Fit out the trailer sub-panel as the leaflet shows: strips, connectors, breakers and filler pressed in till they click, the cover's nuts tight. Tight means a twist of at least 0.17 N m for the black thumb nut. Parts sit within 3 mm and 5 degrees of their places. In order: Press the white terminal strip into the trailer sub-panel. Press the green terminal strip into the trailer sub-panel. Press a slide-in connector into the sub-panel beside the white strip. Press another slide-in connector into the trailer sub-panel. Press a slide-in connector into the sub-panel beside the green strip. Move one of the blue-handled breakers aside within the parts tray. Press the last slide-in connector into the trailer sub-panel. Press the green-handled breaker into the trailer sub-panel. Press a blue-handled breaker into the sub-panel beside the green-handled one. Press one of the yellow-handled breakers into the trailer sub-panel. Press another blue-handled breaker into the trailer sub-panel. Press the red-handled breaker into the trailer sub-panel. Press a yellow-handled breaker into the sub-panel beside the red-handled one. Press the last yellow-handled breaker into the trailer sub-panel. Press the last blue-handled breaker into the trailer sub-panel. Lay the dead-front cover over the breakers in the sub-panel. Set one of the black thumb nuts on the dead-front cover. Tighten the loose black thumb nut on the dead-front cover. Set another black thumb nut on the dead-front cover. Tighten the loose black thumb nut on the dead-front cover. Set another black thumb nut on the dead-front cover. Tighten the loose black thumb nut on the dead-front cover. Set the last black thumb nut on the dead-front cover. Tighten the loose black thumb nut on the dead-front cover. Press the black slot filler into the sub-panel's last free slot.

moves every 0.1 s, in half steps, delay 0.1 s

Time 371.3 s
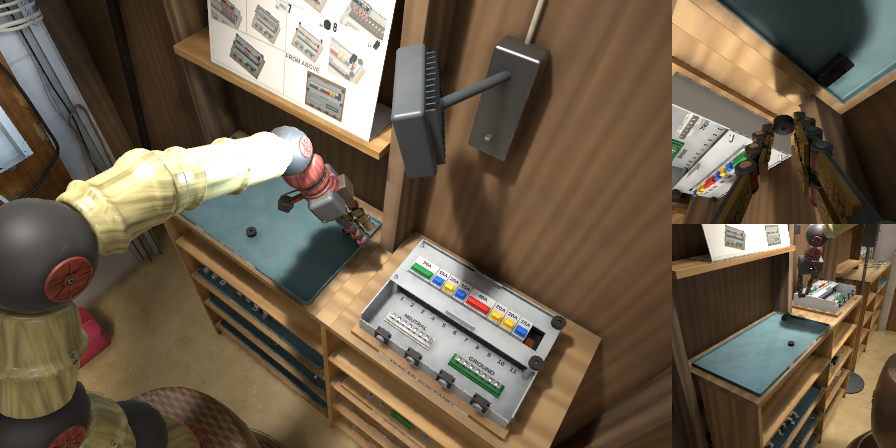C553 R514699394548588504493500600023e427596312

R557486432497514496500
R549492444497512496500
R539498455499510497500
R525504468499506497500
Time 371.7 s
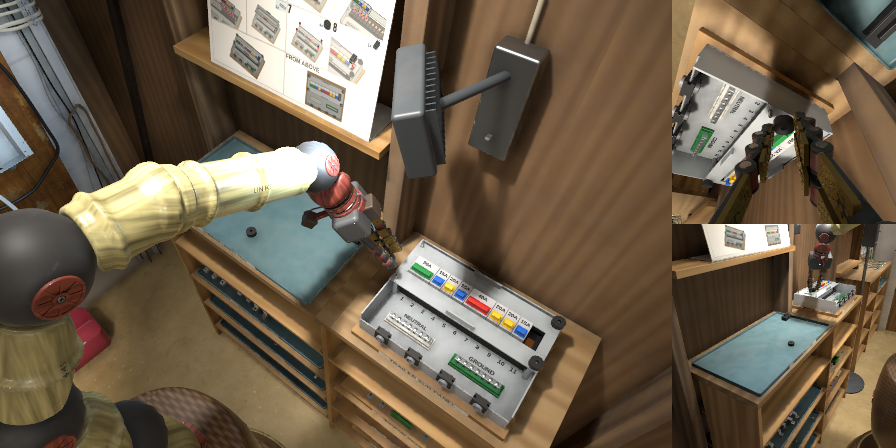C553 R526697379549587498504500600023e428595309

R515508479499504497500
R507506490
R502500496
Re504490504
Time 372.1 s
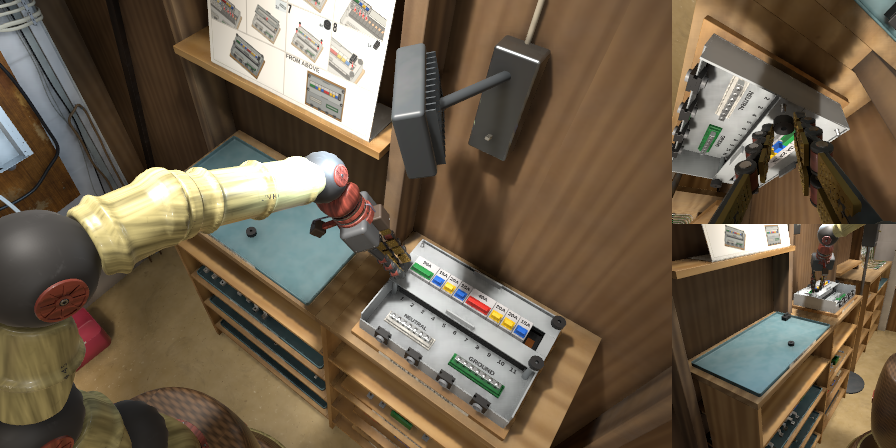C553 R529699377550587497505501600023e429596309

hold
hold
R501504498
R501512498501500503500
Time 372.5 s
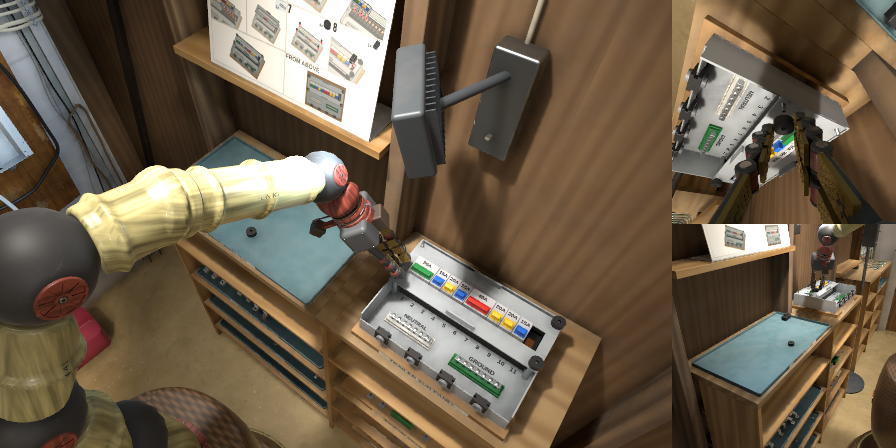C553 R528699377550586497505501600023e429595309

R501512498
R500506500
R499504497
R499504497
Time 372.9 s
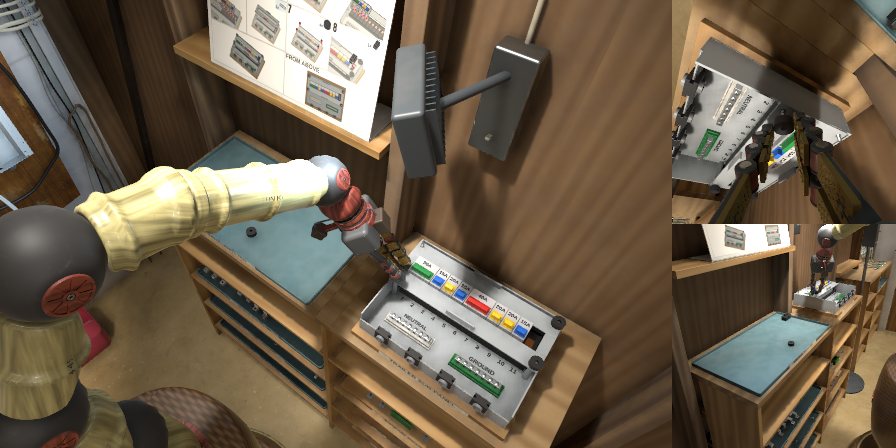C553 R529701377549587497505500600023e430595310

R499506497
R499506497
hold
hold
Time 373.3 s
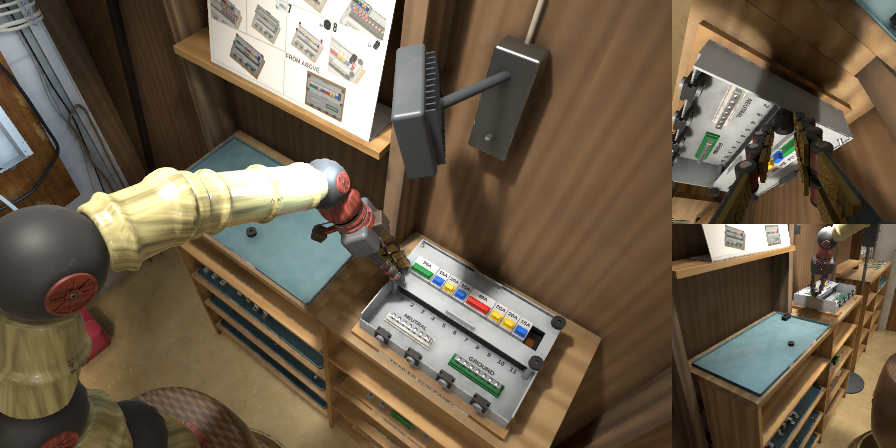C553 R529703377549587497505500600023e430596310

R501498498
hold
hold
hold
R501496498500500500510
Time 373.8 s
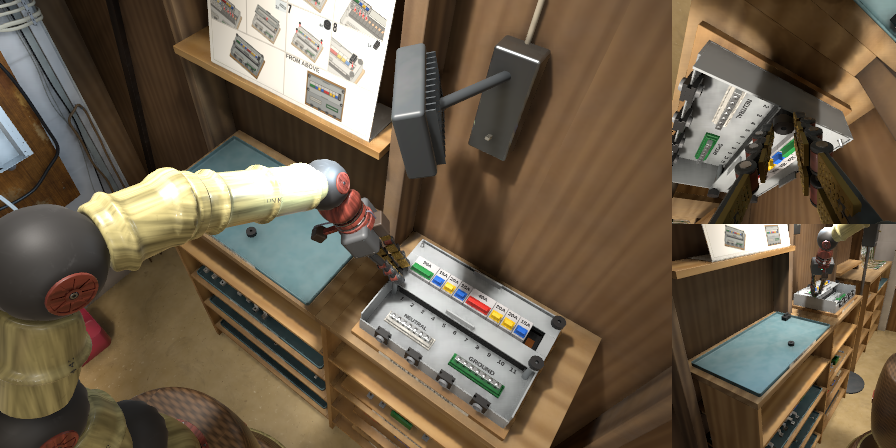C553 R529703377549587497505500600023e430596310

R501496498500500500509
hold
hold
hold
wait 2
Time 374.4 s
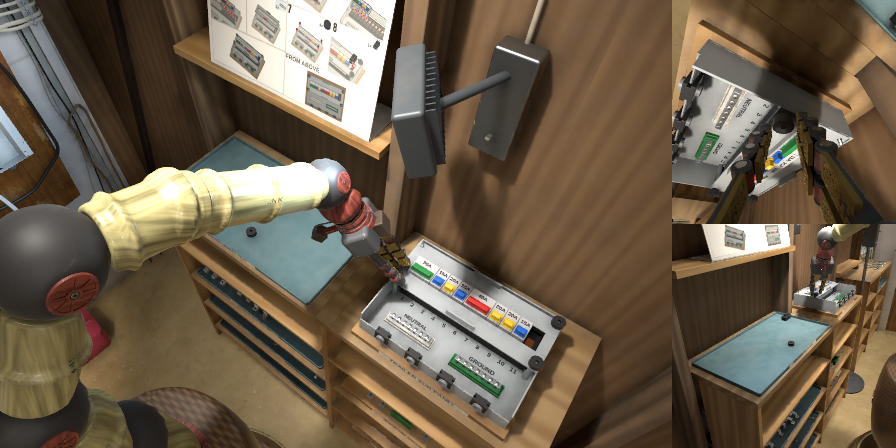C553 R529703377549587497505500600032e430596310

hold
R499498497499500502500
R499498497500500509500
R501500498501500516500
R503500499502500523500
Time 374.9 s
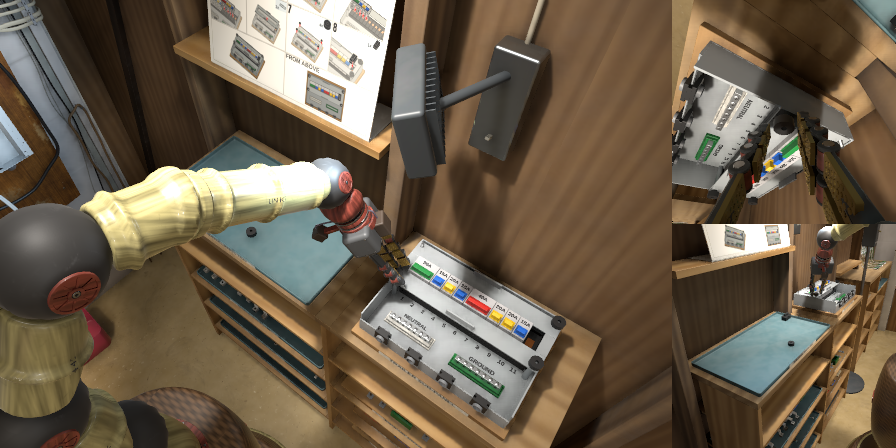C553 R529703377547588497505501600032e431596311

R501502498501500530500
R502500496502500532500
R502500496503500533500
R501500498502500532500
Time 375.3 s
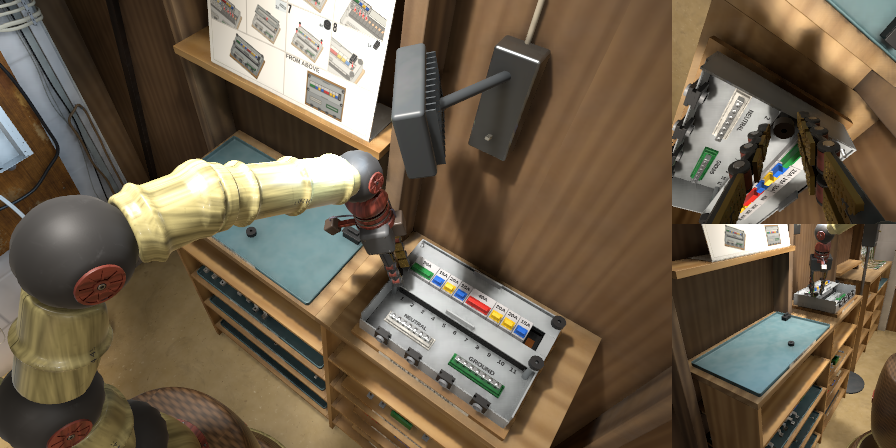C553 R529704377525597498505501600032e440596315

R501500498501500530500
R501500498501500525500
R501500498502500519500
R499498497502502514500
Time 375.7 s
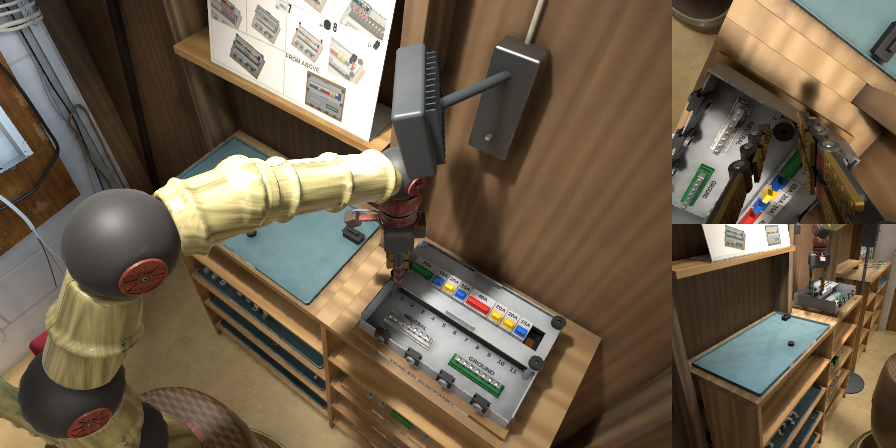C553 R529705377506600499505500600032e446598318

R498498499500478509500
R500498500500434504500
R498498499502404501500
R496496498502396501500
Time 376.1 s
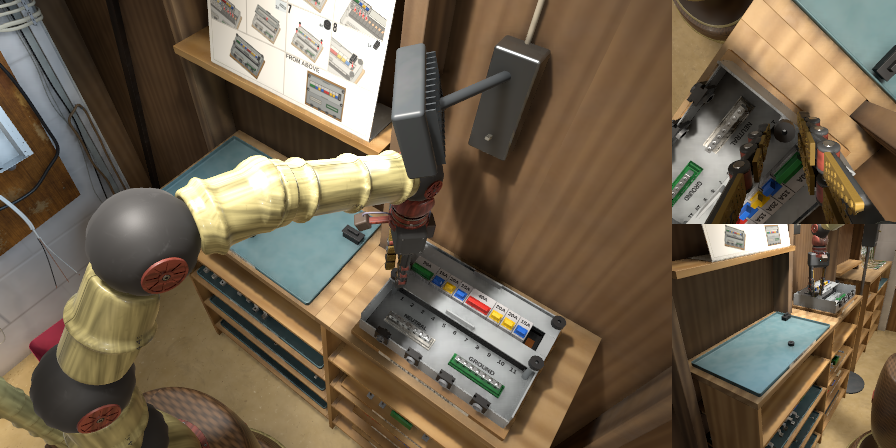C553 R530705377498600500473499596032e450600319

R496496498500396500500
R498498499501396498500
R500498500503394499500
R499496497502394501500
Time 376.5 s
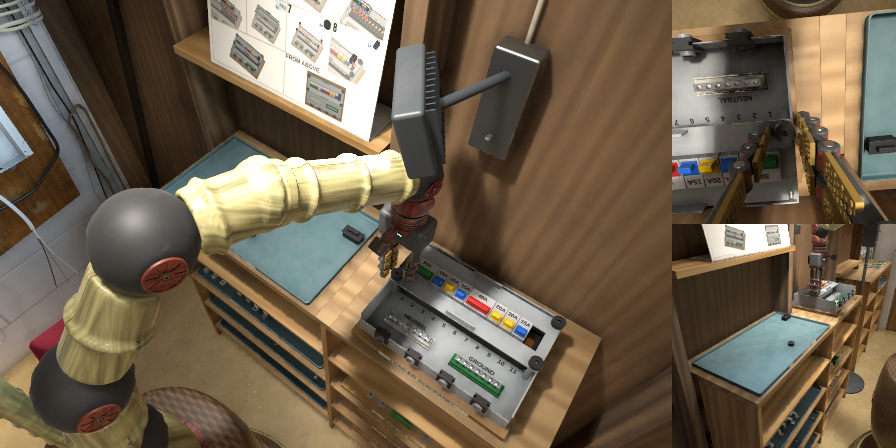C553 R530705377498600500413499549032e450600319

R499496497500396500500
R498498499500396500500
R497498501502394501500
R498496499502394501500
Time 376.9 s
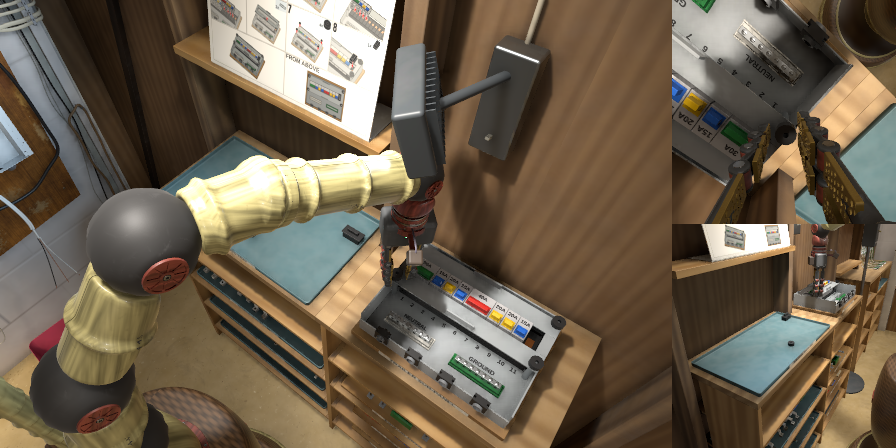C553 R530705377498600500404498472032e450600320

R499496497503396499500
R498496499503396499500
R498496499502396501500
R498496499500394500500
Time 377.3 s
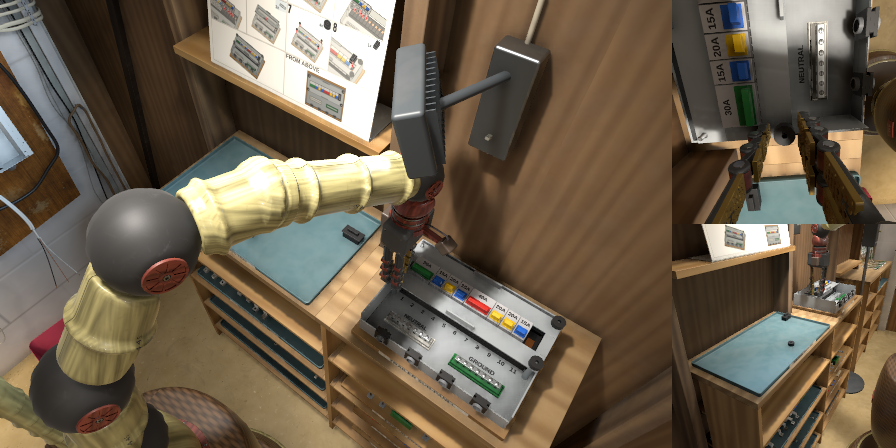C553 R530705377498600500444499417032e450600319

R498498499500394500500
R498498499502396501500
R498496499502420501500
R498496499503460499500
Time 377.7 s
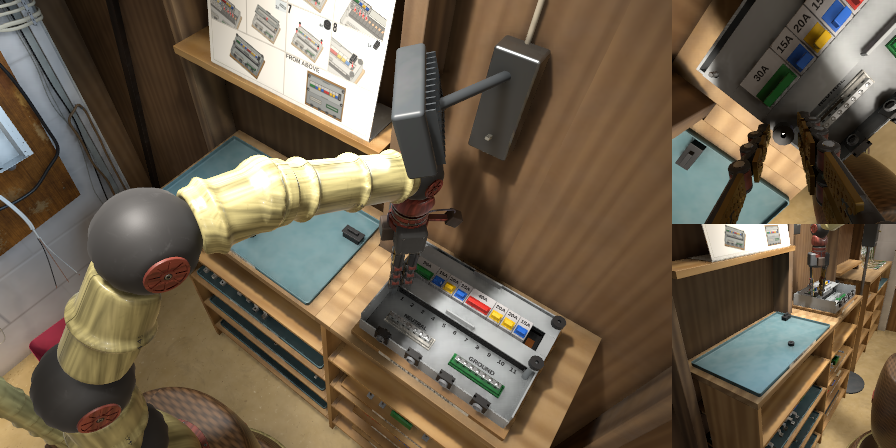C553 R530705377498600499527500404032e450600320

hold
R499496497500500500500
hold
R498498499
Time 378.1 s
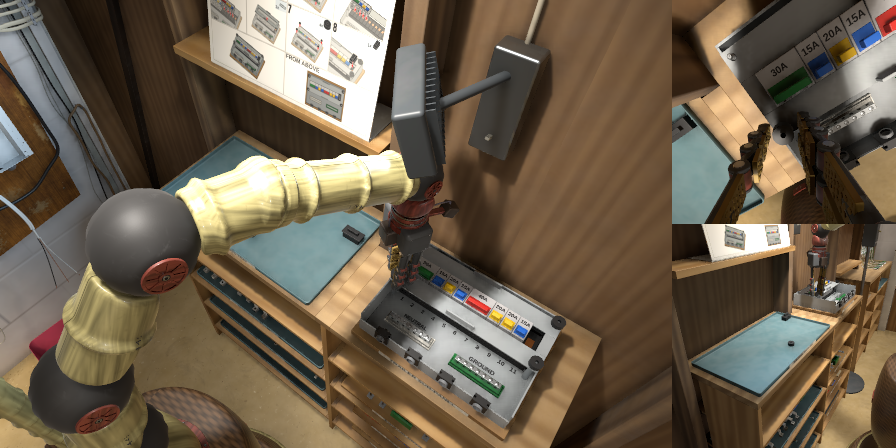C553 R530705377498600500536500407032e450600319

hold
hold
R496496500
R494498499
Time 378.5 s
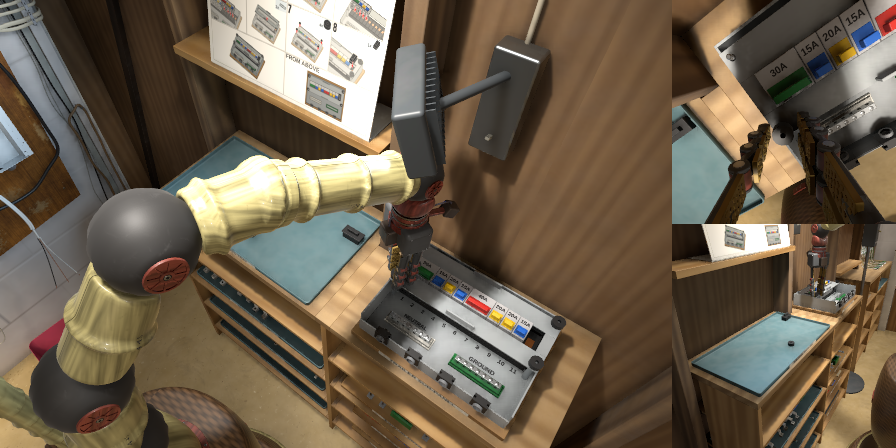C553 R530705377498600500536500407032e450600319

R496498500
hold
hold
R499496497500504500486
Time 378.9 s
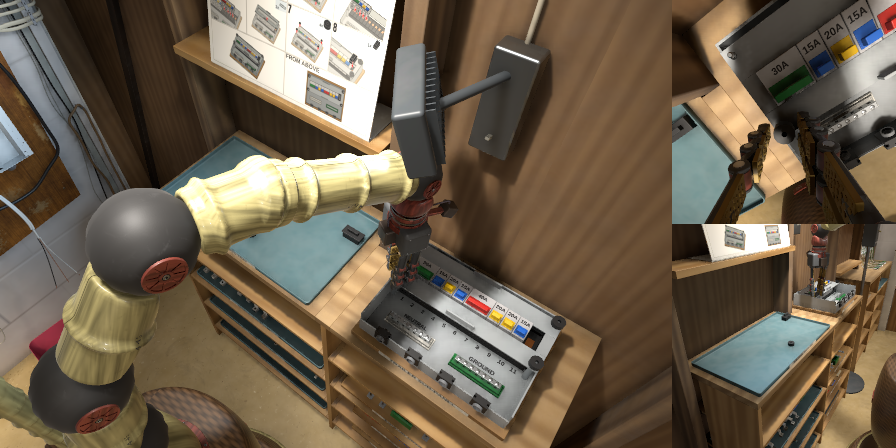C553 R529705377498600500536500407032e450600320

R499496497500510500500
R498496499500524500500
R498496499500542500500
R498498499498568499500
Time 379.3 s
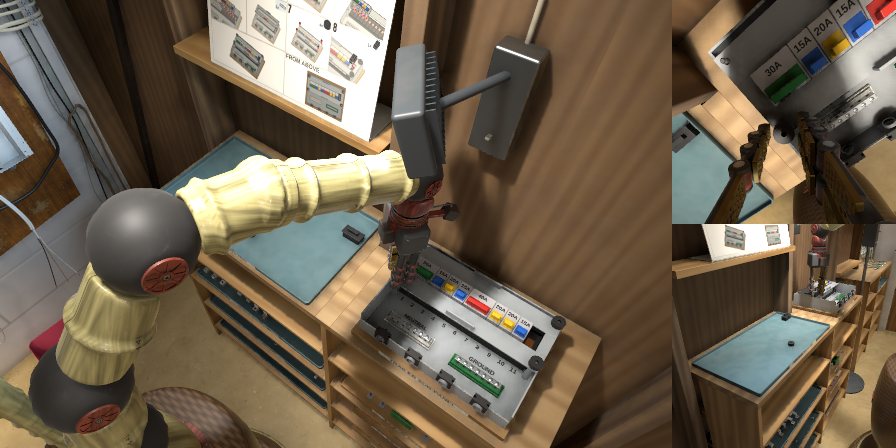C553 R529705377498600500518500402029e450600319

R498498499498590499500
R499498497498600499500
R499498497498602499500
R499498497498602499493
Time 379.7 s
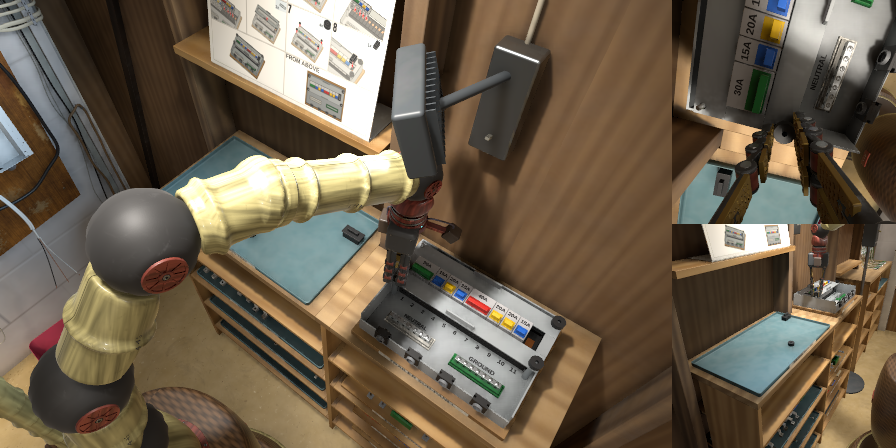C553 R529705377498600500458499409023e450600319

R499498497498602499504
R497498496498602499500
R497496496498602499500
R496496498497602501500
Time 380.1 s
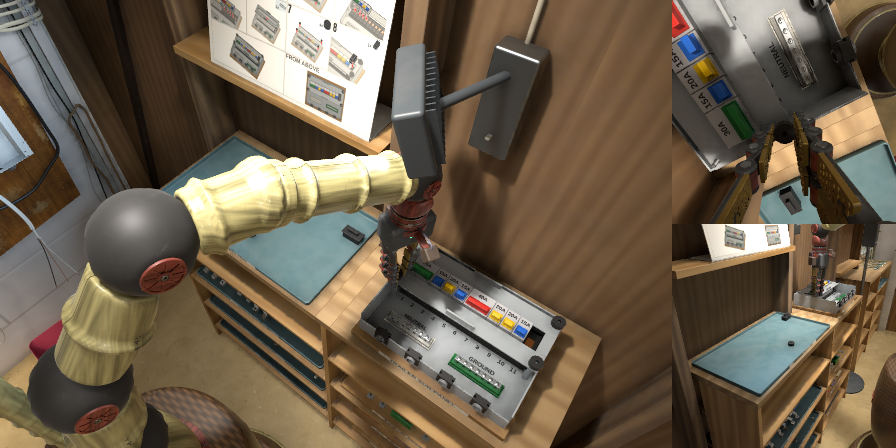C553 R529705377499600500404499473023e449600319

R496496498497602501500
R496496498498602499500
R496496498500602500500
R496496498500602500500
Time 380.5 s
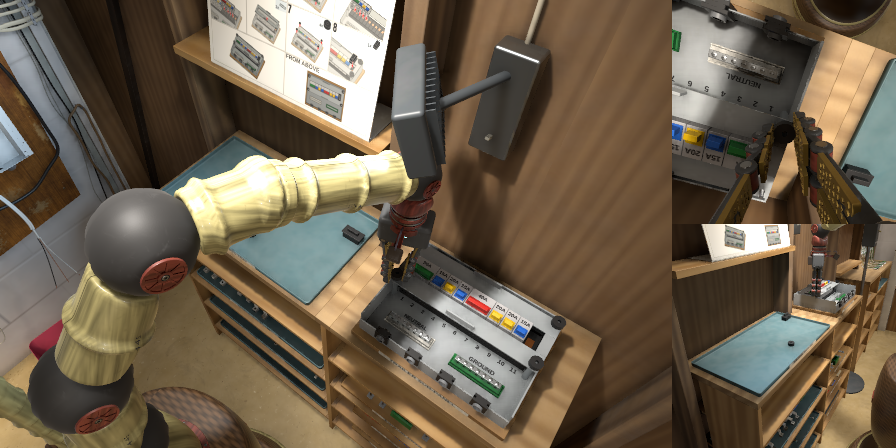C553 R529705377499600500412499548023e449600319

R496496498500602500500
R496496498498602499500
R498496499497602501500
R498496499499602502500
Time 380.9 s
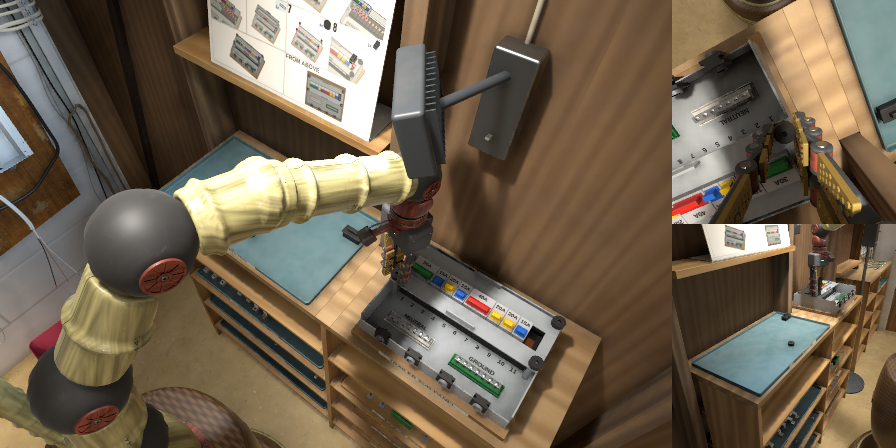C553 R529705377499600500461500592023e449600319

R498496499500596500500
R497496501499560497500
R497496501500522500500
R498496499500504500500
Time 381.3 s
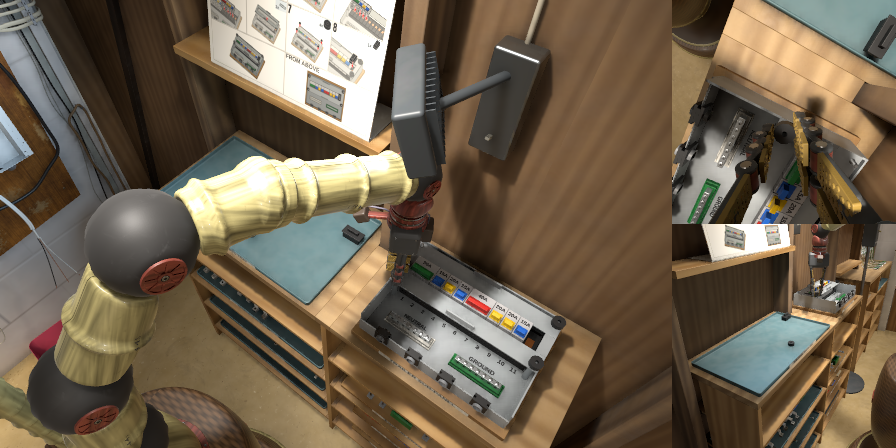C553 R529705377499600500515500599023e450600319

hold
R498496499500498500510
R498496499500494500506
R498496499500490500500
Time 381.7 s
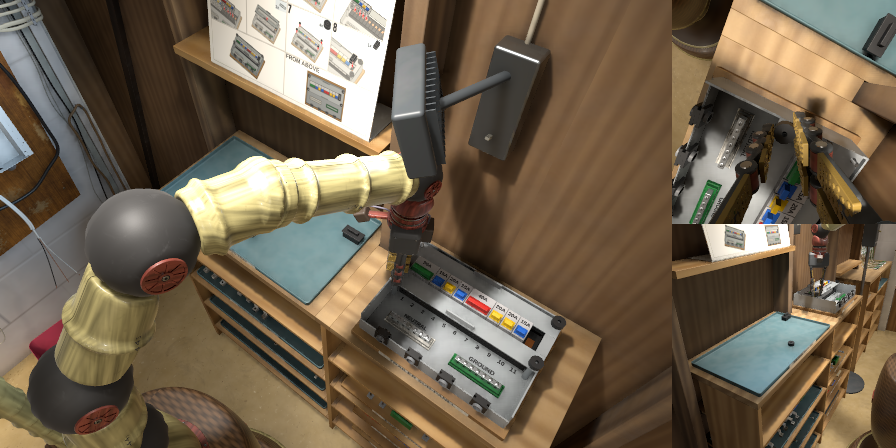C553 R529705377498600500514500599023e450600319

R497496501500476500500
R498496499500458500500
R498498499500432500500
R498498499502410501500
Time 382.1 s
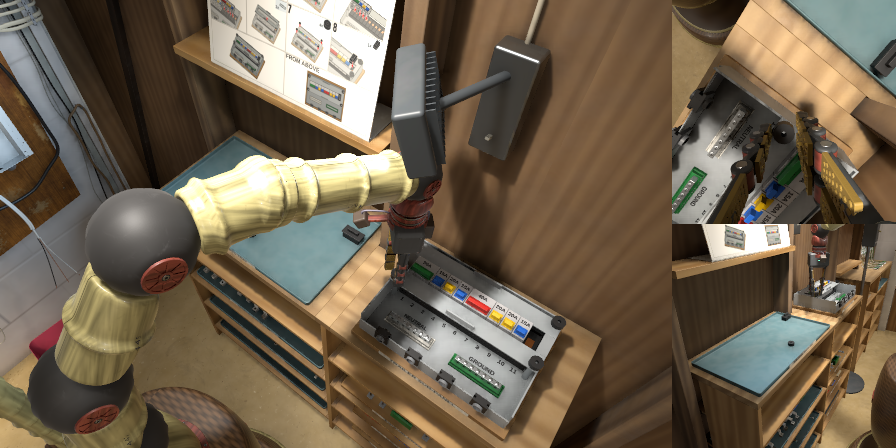C553 R529705377498600500491500600029e450600319

R498498499502400501500
R499496497503398499500
R498496499503398499500
R498496499500398500500
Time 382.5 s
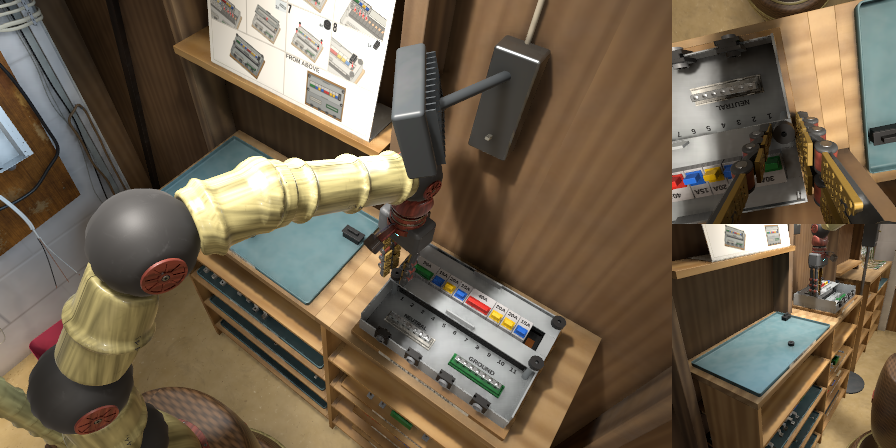C553 R529705377498600500426499567029e450600319

R498498499500398500500
R498498499502398501500
R499496497502398501500
R499496497500398500500
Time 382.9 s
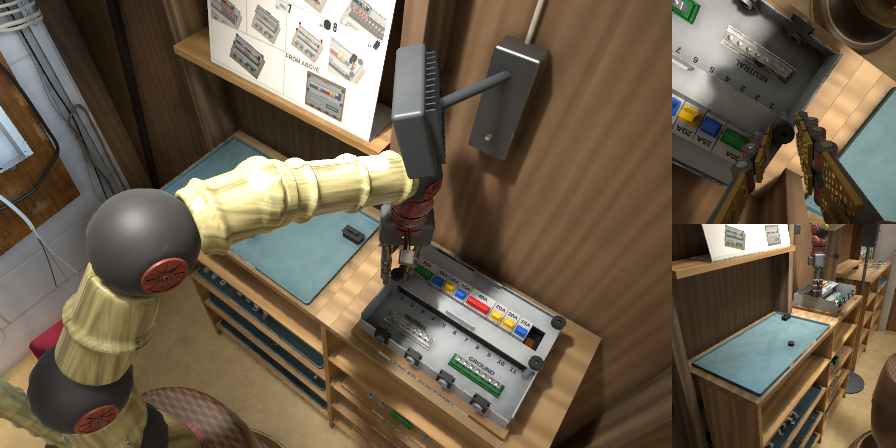C553 R529705377498600500401498487029e450600319

R498496499500398500500
R497498501502398501500
R498496499503398499500
R499496497503398499500
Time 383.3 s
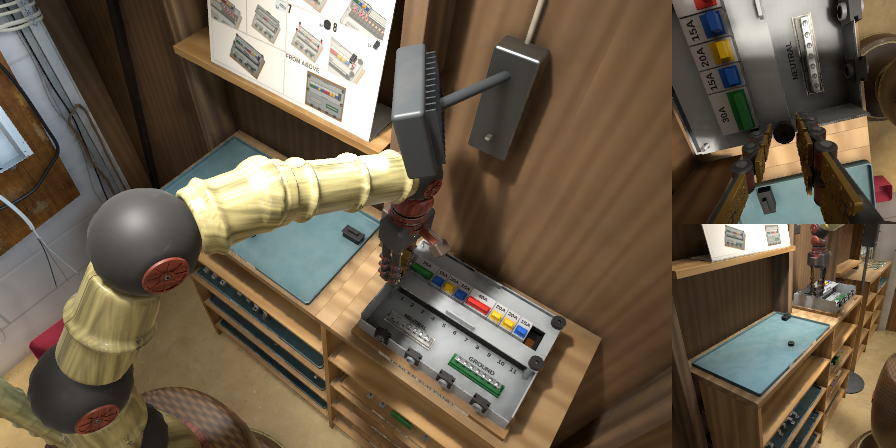C553 R529705377498600500438499421029e450600319

R498496499502398501500
R498498499502398501500
R498498499502398501500
R496496498500406500500
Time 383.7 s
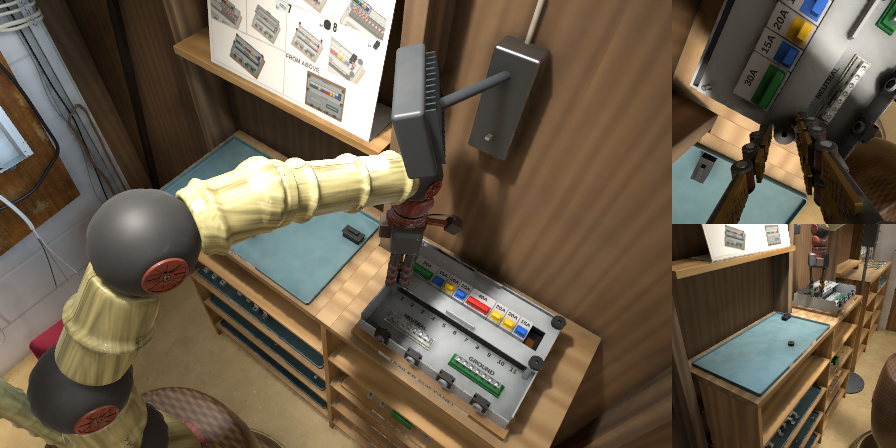C553 R529705377498600500501500400029e450600319

R498494499500440500500
R498496499
hold
hold
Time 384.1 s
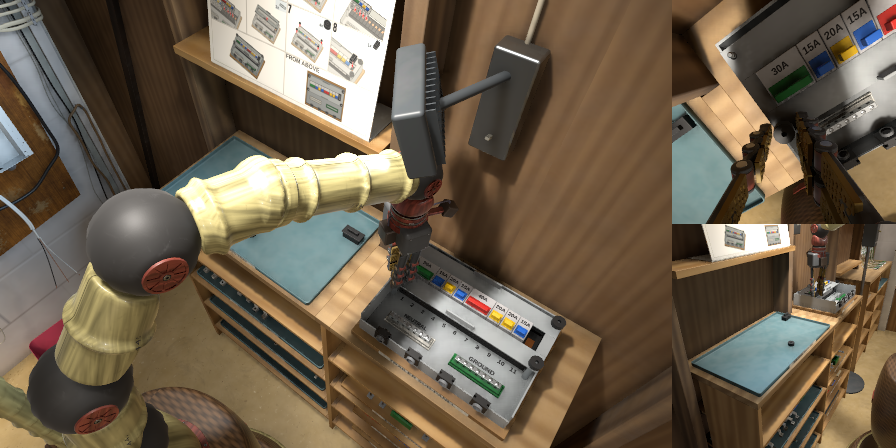C553 R529705377498600499536500407029e450600320

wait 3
R501496498
hold
R498496499
hold
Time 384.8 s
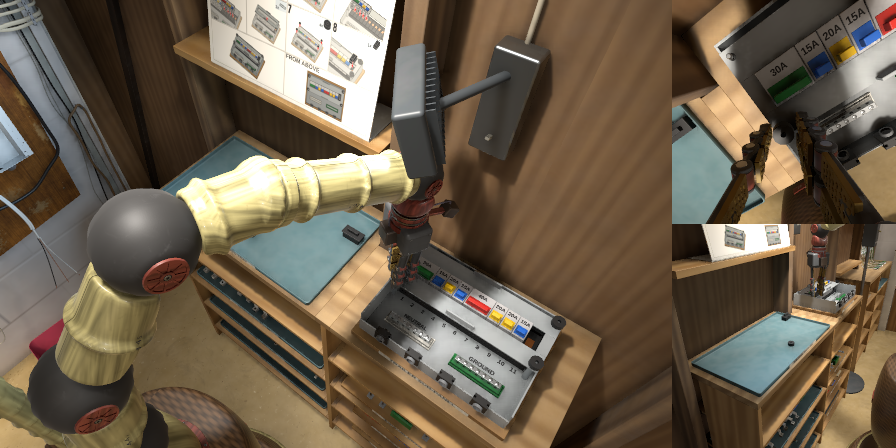C553 R529705377498600499536500407029e450600320

hold
R498496499501504498489
R498496499501510498500
R499496497500524500500
